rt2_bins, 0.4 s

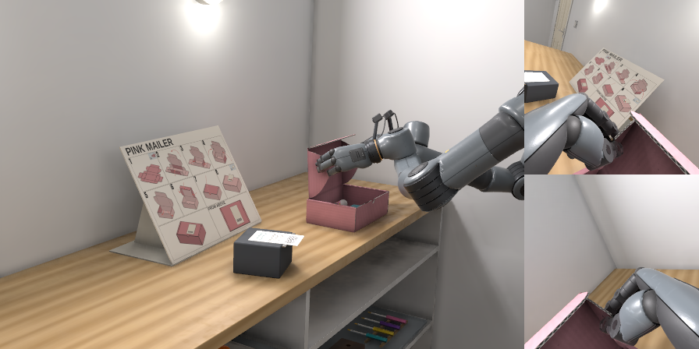R 657 -124 1023, 82 28 -50, 33 -94 0, 0, tips 18 35 124, 24 51 125, 6 50 123, -13 52 120. L 659 83 1021, 82 -28 -50, -33 -95 -1, 2, tips 19 -36 123, 24 -56 126, 6 -53 124, -14 -43 56. Base. Camera -142 1747 1406, 50 -84 -22, -85 -52 2

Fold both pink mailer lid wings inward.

0 114 132 120 129 126 130 255 128 128 128 128 128 128 128 128 128 128 128 128 114 125 120 127 126 127 255 127 130 128 128 128 128 128 128 128 128 128 128 128 128 128
